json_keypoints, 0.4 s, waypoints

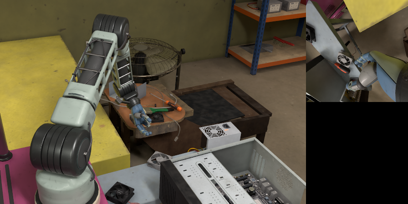R 677 300 554, 32 -95 -4, -2 3 -100, 54, tips 12 6 105, 20 73 105, 5 73 105, -9 34 55, -18 33 50. Camera 160 -904 1453, 35 79 -51, 92 -40 2
{"arm": {"points": [638.9, 413.6, 558.9, 678.2, 298.8, 591.2, 676.6, 301.3, 517.2], "thumb": [12.3, 6.1, 104.7], "index": [20.2, 72.9, 105.5], "middle": [5.3, 72.7, 105.2], "ring": [-8.5, 33.9, 55.3], "little": [-18.2, 33.3, 49.7]}}

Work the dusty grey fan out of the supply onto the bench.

{"arm": {"points": [639.9, 416.2, 567.3, 679.1, 301.4, 600.1, 677.5, 303.8, 525.7], "thumb": [12.4, 6.7, 104.7], "index": [20.2, 73.1, 105.5], "middle": [5.3, 72.1, 105.2], "ring": [-8.6, 33.9, 54.4], "little": [-17.6, 33.4, 49.2]}}
